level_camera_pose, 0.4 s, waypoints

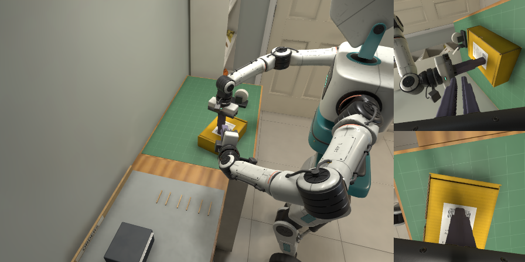R 121 770 880, -1 100 0, -85 -1 53, 0. L 118 644 746, 2 24 97, -14 96 -23, 11. Base. Camera 851, 1 66 75, 100 -1 0
R530692470499600500415499553000 L529661436502524597486596477011 B500500500

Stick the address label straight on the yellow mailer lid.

R531684471499600500415499553040 L529661437502524597486596477061
